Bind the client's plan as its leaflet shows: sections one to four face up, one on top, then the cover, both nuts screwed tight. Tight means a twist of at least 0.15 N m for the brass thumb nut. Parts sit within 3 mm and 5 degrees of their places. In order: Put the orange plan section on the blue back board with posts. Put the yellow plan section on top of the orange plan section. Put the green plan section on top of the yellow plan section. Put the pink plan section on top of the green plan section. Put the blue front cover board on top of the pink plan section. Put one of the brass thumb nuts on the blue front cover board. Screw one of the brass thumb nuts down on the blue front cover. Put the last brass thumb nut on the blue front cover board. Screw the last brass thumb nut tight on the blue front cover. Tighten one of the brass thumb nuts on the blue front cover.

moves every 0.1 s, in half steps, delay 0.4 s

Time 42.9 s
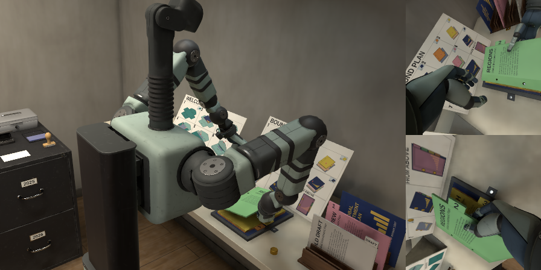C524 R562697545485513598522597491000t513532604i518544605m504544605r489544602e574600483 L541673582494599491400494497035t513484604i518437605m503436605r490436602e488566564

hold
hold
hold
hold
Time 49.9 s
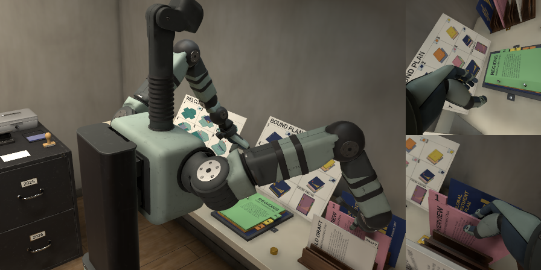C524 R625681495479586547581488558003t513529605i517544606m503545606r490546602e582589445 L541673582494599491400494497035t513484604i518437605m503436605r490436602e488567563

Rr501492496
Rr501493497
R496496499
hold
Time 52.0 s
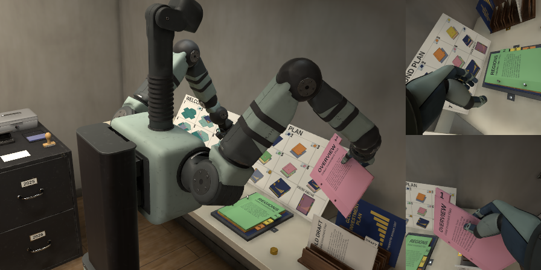C524 R609629507464571561593519533000t514532604i517544606m503543604r490541602e550553446 L541673582494599491400494497035t513484604i518437605m503436605r490436602e488567564

R436596544508534545500
R436604544508534545500t501527486i498480490m501496498
R436606542508532545500
R432604541506532545500
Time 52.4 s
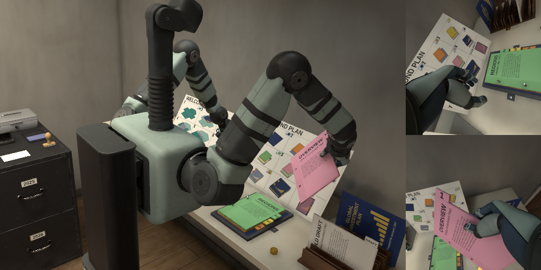C524 R597635518460553574587548513000t514532604i517544606m503543604r490541602e550553450 L541673582494599491400494497035t513484604i518437605m503436605r490436602e488567564

R432602541506534545500
R432604543508534545500
R434602543508534544500
R438598542506530541500
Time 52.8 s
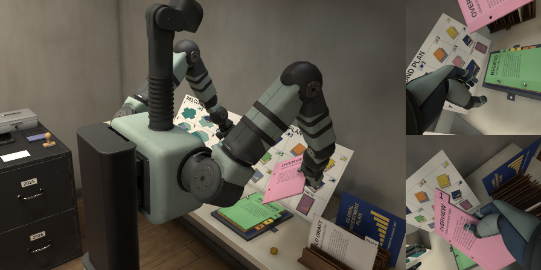C524 R584657528464536586567574498000t514532604i518544606m504543604r490541602e561564461 L541673582494599491400494497035t513484604i518437605m503436605r490436602e488567564

R446586537506524533500e520590561
R460566529503516521500e507574549
R469550522
R482532514
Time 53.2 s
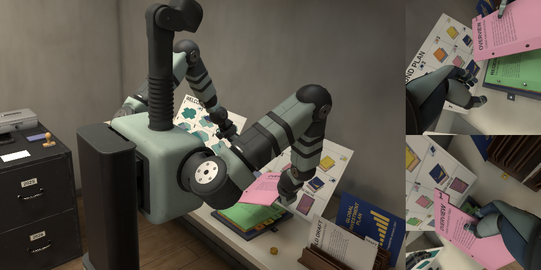C524 R571679538478521595539592489000t514532604i518544606m504543604r490541602e571583474 L541673582494599491400494497035t513484604i518437605m503436605r490436602e488567563

R493514505500500500500
Rt500527486m500496499r501495497
hold
hold
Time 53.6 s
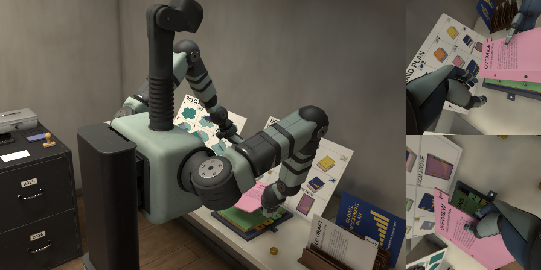C524 R564692544484516597526596488000t514532604i518544606m504543604r490541602e572595482 L541673582494599491400494497035t513484604i518437605m503436605r490436602e488567563

R498498498
hold
hold
R498498498
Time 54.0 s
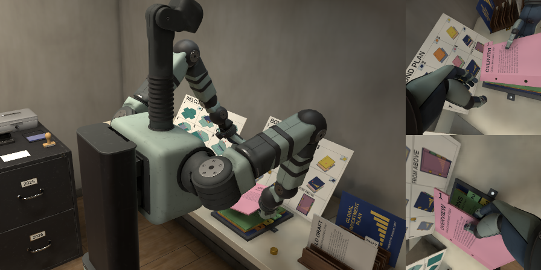C524 R563693545484516597526596488000t514532604i518544606m504543605r490542602e572595482 L541673582494599491400494497035t513484604i518437605m503436605r490436602e488567563

hold
R501498496
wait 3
R496508497496506499500
R494516497492512499500
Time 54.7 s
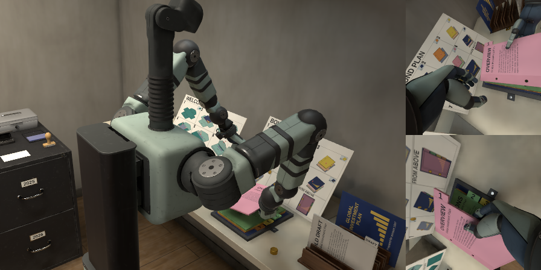C524 R564693544484517597526596488000t513532604i518544606m504543605r490542602e573595482 L541673582494599491400494497035t513484604i518437605m503436605r490436602e488567563

hold
R498502500498504500500
hold
hold
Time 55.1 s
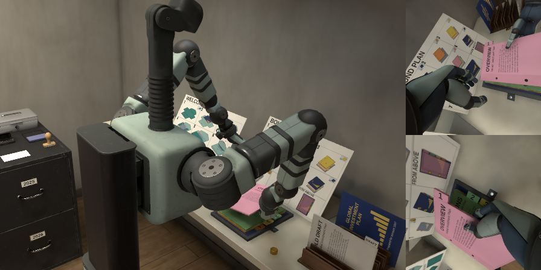C524 R564695544487518597526596485000t513532604i518544606m504543605r490542602e571595484 L541673582494599491400494497035t513484604i518437605m503436605r490436602e488567563

hold
hold
R496504499
R496510499
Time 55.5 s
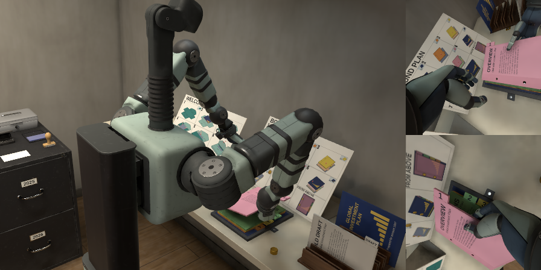C524 R563696544490520597525595483000t513532604i518544606m504543605r490542602e571595485 L541673582494599491400494497035t513484604i518437605m503436605r490436602e488567563

R496512499
R498510500498500500500
R498506502494498497500
R498500502491498493500t500526487m500496498
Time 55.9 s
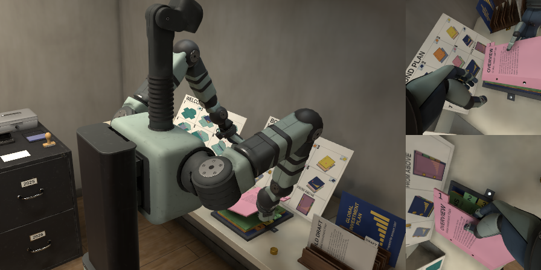C524 R563697545490520597525595483000t513532604i518544606m504543605r490542602e571596485 L541673582494599491400494497035t513484604i518437605m503436605r490436602e488567563

hold
hold
hold
R500498498500500500500
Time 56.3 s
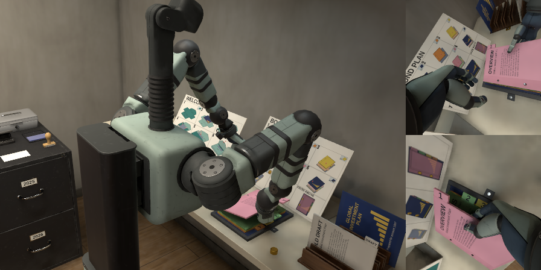C524 R563699545490524596528594479000t513532604i518544606m504543605r490542602e569596487 L541673582494599491400494497035t513484604i518437605m503436605r490436602e488567563

hold
hold
R498496498503502506500t500514495i499490496m500498499r500497499
R498496498506504517500t500499500i500499500m500499500r500499500
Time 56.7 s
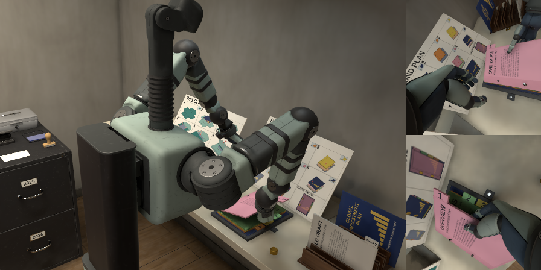C524 R563699545490526596528593478000t513532604i518544606m503543605r490542602e569595488 L541673582494599491400494497035t513484604i518437605m503436605r490436602e488567563

R500498498507504521500i500501500m500501500r500501500
R500498498507504521500
R498498498505504521500t500501500i500502500m500502500r500501499
R498496500505504521500t500501499i500504500
R500498498498504518500t501497499i500508499m500506500r500505500
